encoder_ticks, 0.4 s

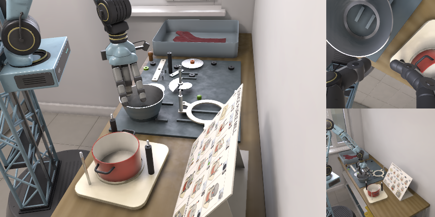R joints -15 18 -50 134 22 35 25, 438 -228 184, 0 -3 -100, 21 -98 3, 34, tips 0 -30 176, 30 125 157, 0 28 178, -30 123 158. Torso joints 485. Base. Camera 494 -1171 711, 6 83 -56, 99 -12 -7
1881,2256,1478,3577,2304,2446,2335,34,0,-30,176,30,125,157,0,28,178,-30,123,158,485,0,0,2048

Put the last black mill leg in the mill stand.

1713,2279,1460,3568,2342,2456,2572,35,0,-31,175,30,125,157,0,28,177,-30,125,157,485,0,0,2048
